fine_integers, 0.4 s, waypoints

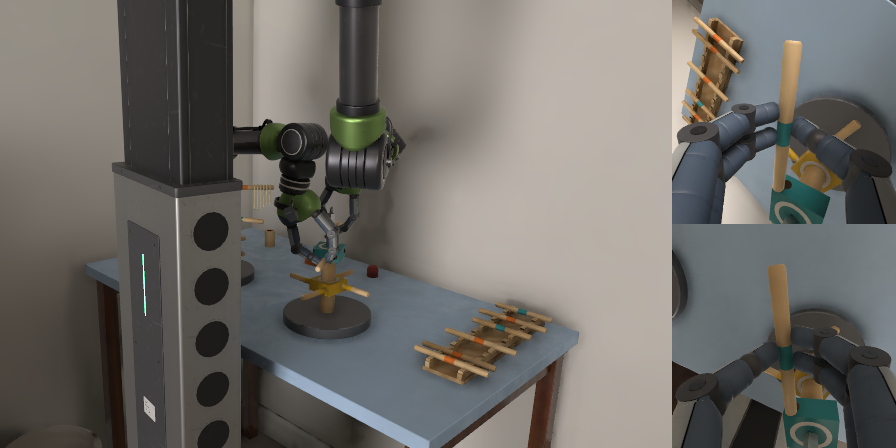R 346 119 189, -11 14 -98, 59 -79 -18, 6, tips 0 -11 144, 12 12 146, -12 12 146. L 177 -50 190, 30 -40 -87, -52 69 -50, 7, tips 0 13 145, 12 -11 145, -12 -11 146. Base. Camera -593 -967 582, 63 73 -26, 76 -65 4
34615,11858,18948,-28179,-9385,887,640,0,-1122,14390,1151,1232,14609,-1151,1224,14617,17685,-5015,18961,-9149,27388,-7289,654,0,1256,14483,1152,-1116,14530,-1152,-1100,14572,0,0,0

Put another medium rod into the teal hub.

33975,11409,17239,-28224,-9410,801,0,0,785,13360,1151,-468,13908,-1151,-476,13916,18342,-4543,17093,-9190,27259,-7214,0,0,-696,13539,1151,597,13727,-1151,610,13769,7,-13,0
